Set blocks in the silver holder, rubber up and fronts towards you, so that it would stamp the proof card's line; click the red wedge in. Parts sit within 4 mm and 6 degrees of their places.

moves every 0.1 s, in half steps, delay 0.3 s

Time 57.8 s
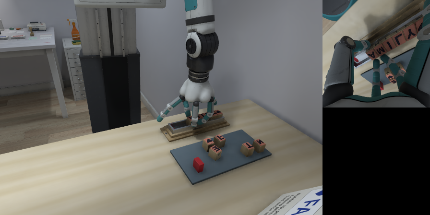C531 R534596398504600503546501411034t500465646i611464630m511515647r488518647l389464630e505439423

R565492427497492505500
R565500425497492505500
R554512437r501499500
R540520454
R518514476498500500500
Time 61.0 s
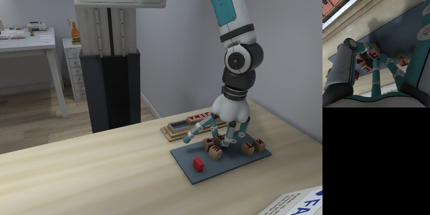C531 R553599376499600500552500415023t500470646i611464630m509511647r492511647l389464630e509455420

R480440514502502500500
R461452528507504504500
R443474540511508505500
R433492548513510507500
R428500553513510507500
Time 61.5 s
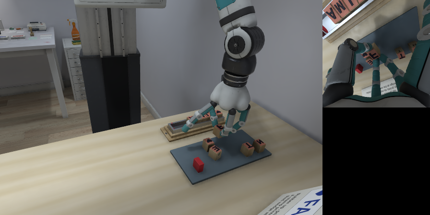C531 R551589378499600501552502414023t500471646i611464630m508512647r491512647l389464630e508446421

R430500551513510507500
R438500543511510507500
R451498534509508506500
R472498522
R490498508
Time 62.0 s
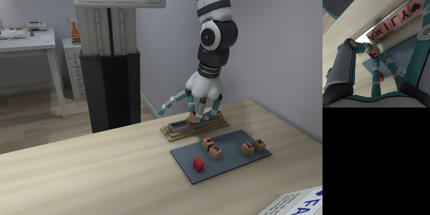C531 R533587391494599513543514411023t500471646i611464630m508512647r491512647l389464630e502437421

hold
hold
R498512500499498498500
R496526499
R496528501499498498500
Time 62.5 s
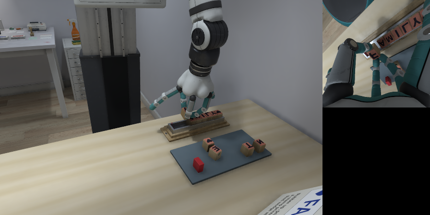C531 R528587395492598516540518410023t500471646i611464630m508512647r491512647l389464630e501435421

R498520501
R500510498499500498500
R501502496497500497500
R498498500491500496500
R497498505485500492500
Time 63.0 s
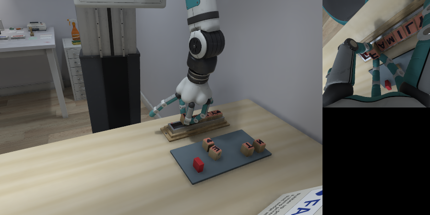C531 R528593394493599515542516411023t500471646i611464630m508512647r491512647l389464630e502439419

R494502507480500491500
R494504507478500491500
R498508508t500500501m501500500r501499500
R501512506497500497500t500501501m501499500r501499499
R501512504t500502501
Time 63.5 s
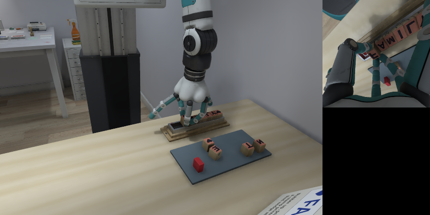C531 R528594394499600502543502410022t500471646i611464630m508512647r491512647l389464630e502437421

R501506504t500504500r502498499
R501502502t500506498m500498499r501498499
Rt500505498m500497499r501497499
hold
hold
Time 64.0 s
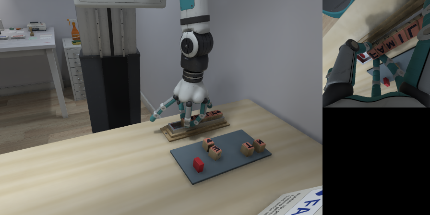C531 R529597395501600499543498410023t500471648i611464630m509512647r492512647l389464630e503438422

Rt500497499m501502500r499502500
hold
Rt500497499
Rt500496500m502502500r499502500
R498498501t500494501r499503500
Rt500496501m502501500
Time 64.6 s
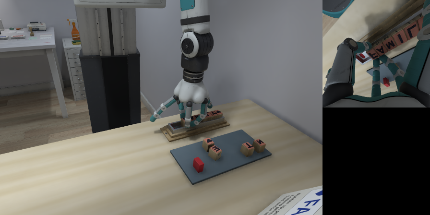C531 R529597395501600499543498410025t500469647i611464630m509513646r491512646l389464630e504438422

Rm502502501r498503501
Rr499501501
Rr499501501
Rr498500501
Rm500502501
Rm500503501
R498496501r498501501
R498476501m500501501
R501456496m500499500r500501501
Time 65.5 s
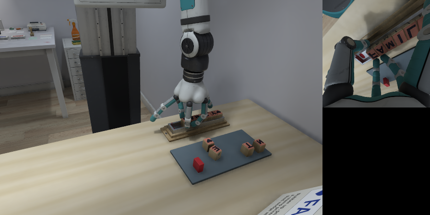C531 R529597395501600499543498410033t500463648i611464630m511515647r489515647l389464630e504438422

R518460469t500501499m501499499r500501499
R537476439501502502500t500502499m501500499r500501499
R547490423
R550500421m501500500
R540512434
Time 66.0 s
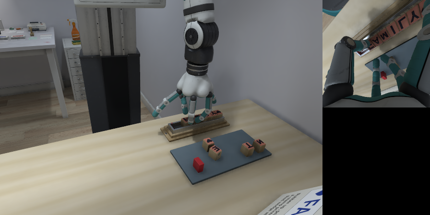C531 R532590391501600499542498409034t500464647i611464630m511516647r488516647l389464630e502434423

R530520450500500500500
R515516473
hold
hold
hold
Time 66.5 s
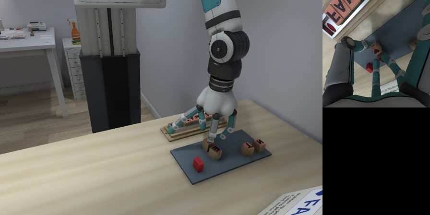C531 R543592373500600500542500409035t500465647i611464630m512516647r488517647l389464630e504446418

R497508503
R495518503500498500500
R495514503
R497504503
R496498507
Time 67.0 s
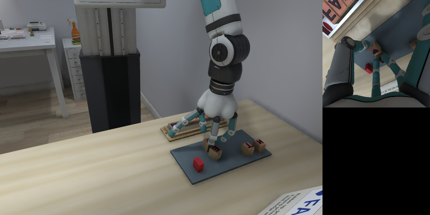C531 R543594373500600500542500409035t500465647i611464630m512516647r488517647l389464630e504448417

R493498513
R490498514
R490498514
R497498503
R501502494
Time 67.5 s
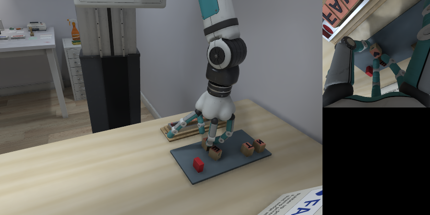C531 R542596374500600500543500409035t500465647i611464630m512516647r488517647l389464630e504448417

R502510492
R500516498
R498510501
hold
hold
